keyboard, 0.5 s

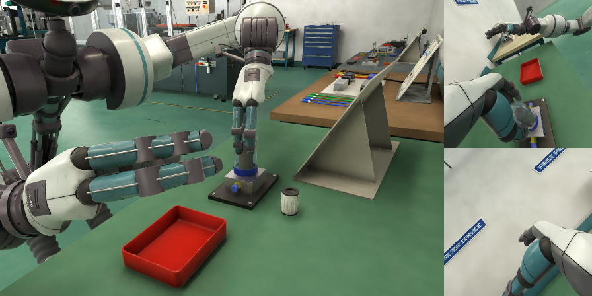R -49 142 337, 92 -5 39, 34 -40 -85, 119, tips 21 -13 152, 30 130 154, 6 130 155. L 50 267 720, 0 100 0, 14 0 99, 61, tips 21 -17 153, 34 -98 155, 9 -99 154. Camera 393, -1 37 93, 100 2 0

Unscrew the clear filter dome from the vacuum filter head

L> d1 e25 x14 thumb 0 -4 0 index -1 5 0 middle 0 6 0
